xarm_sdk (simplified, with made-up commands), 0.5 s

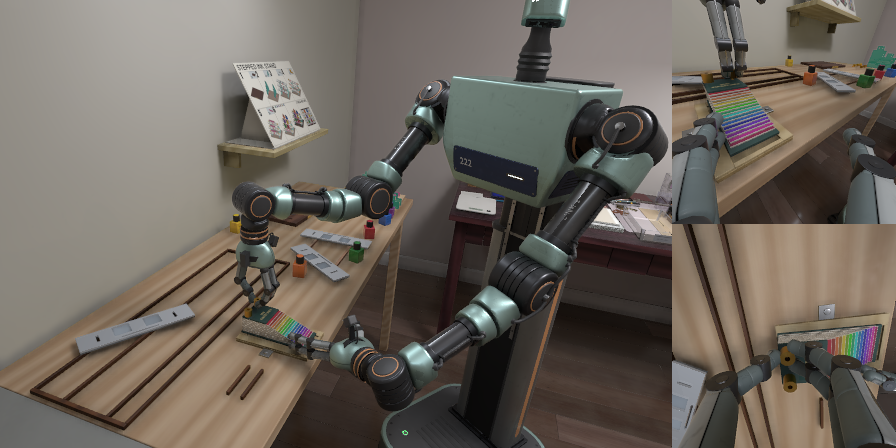R 623 -194 72, 0 0 -100, -55 84 0, 6, tips 0 -11 145, 12 12 146, -12 12 146. L 525 -53 33, -5 -98 -21, -100 5 0, 126, tips 0 75 145, 12 -74 147, -12 -74 147. Base. Camera 957 594 615, -52 -76 -39, -83 55 5
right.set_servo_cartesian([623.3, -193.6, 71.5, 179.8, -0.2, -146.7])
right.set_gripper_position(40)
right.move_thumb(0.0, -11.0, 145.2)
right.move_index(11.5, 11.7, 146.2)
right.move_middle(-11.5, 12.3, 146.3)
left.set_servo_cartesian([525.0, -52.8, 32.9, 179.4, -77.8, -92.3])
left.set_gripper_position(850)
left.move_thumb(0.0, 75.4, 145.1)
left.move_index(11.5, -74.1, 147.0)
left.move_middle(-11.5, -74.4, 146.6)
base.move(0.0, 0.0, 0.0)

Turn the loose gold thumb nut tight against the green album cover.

right.set_servo_cartesian([620.4, -193.2, 71.2, 180.0, -0.2, -211.3])
right.set_gripper_position(0)
right.move_thumb(0.0, -1.0, 141.2)
right.move_index(11.5, 4.7, 143.2)
right.move_middle(-11.5, 4.4, 143.3)
left.set_servo_cartesian([524.9, -52.7, 32.9, 179.3, -77.8, -92.2])
left.move_thumb(0.0, 75.4, 145.5)
left.move_index(11.5, -73.4, 147.2)
left.move_middle(-11.5, -74.0, 146.2)
base.move(-0.1, -0.1, 0.0)
